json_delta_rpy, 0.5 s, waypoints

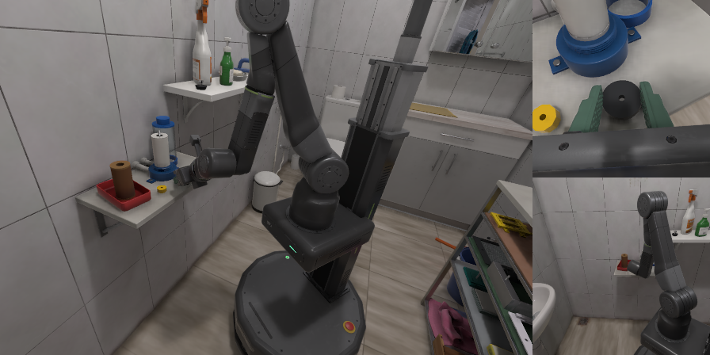R 388 -275 16, 15 -80 -59, -98 -19 0, 40. Base. Camera 593 442 443, -52 -70 -49, -83 55 11

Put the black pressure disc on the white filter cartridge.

{"arm": {"position": {"x": 9.1, "y": -13.5, "z": 163.3}, "grip": 0.32}}
